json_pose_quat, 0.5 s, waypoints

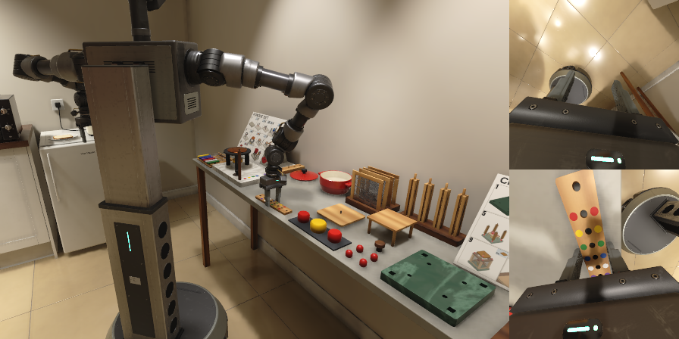R 181 -458 14, 0 1 -100, -76 65 1, 44. L 341 560 192, 0 0 -100, 96 -28 0, 68. Base. Camera -1002 -681 587, 91 23 -33, 25 -97 0
{"right": {"position": [0.181, -0.458, 0.014], "rotation": [0.001, -0.420, 0.907, 0.004], "gripper": 0.044}, "left": {"position": [0.341, 0.560, 0.192], "rotation": [0.001, 0.800, 0.599, 0.001], "gripper": 0.068}, "base": [0.000, 0.000, 0.000]}

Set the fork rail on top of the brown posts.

{"right": {"position": [0.183, -0.458, 0.027], "rotation": [0.001, -0.416, 0.909, 0.003], "gripper": 0.034}}
